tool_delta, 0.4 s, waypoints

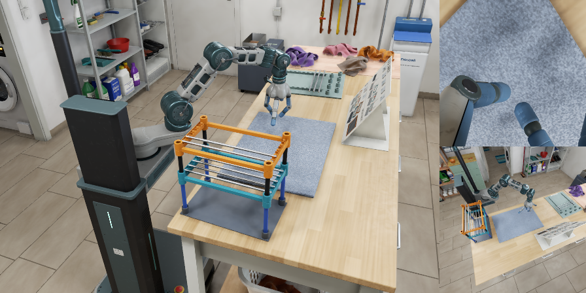R 233 859 1580, 0 100 0, 96 0 -28, 14, tips 0 -16 158, 124 0 138, 0 16 157, -124 0 138. Base. Camera 1812, -2 55 84, 100 4 0

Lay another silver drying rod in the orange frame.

R500500500500500500501t500500499i500500500m500500500r500500500 B513500500
